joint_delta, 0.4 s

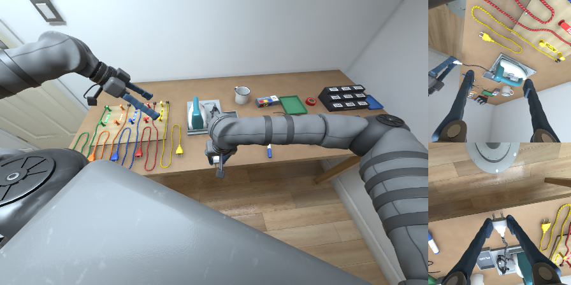R joints 81 3 -99 112 98 -96 111, 344 125 871, 12 13 -98, -50 86 6, 33. L joints 78 106 -76 124 130 -73 -5, 389 428 1028, 37 -38 -85, 66 75 -6, 120. Camera 85 28 1415, 51 22 -83, 40 -92 0

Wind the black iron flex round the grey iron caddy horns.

R445521456510417527498467 L500500500500500500500500
